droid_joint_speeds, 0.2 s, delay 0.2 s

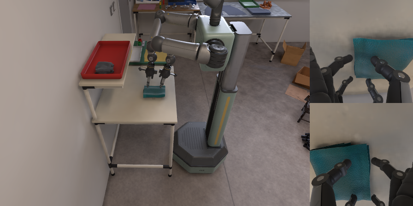R joints 94 30 -122 110 -51 -14 -101, 490 -102 43, 16 14 -98, -4 -99 -15, 41, tips 0 -30 144, 23 101 130, 0 28 146, -23 98 133. L joints 94 -19 -120 101 -70 -15 116, 382 -96 41, 30 7 -95, 5 99 9, 36, tips 0 29 144, 23 -99 133, 0 -26 146, -23 -103 129. Torso joints 766. Base. Camera 366 1243 1039, 4 -74 -67, -100 -3 -2

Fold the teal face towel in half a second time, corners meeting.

[-0.07, -0.03, -0.03, -0.06, 0.06, -0.04, -0.04, 0.78, 0.000, 0.026, -0.003, 0.000, -0.002, 0.003, 0.000, -0.035, -0.007, 0.000, 0.000, 0.000, -0.16, 0.05, 0.01, -0.09, -0.06, -0.12, -0.10, 0.82, 0.000, -0.026, -0.006, 0.000, 0.000, 0.000, 0.000, 0.041, -0.012, 0.000, 0.002, -0.001, 0.007, 0.000, 0.000, 0.00]
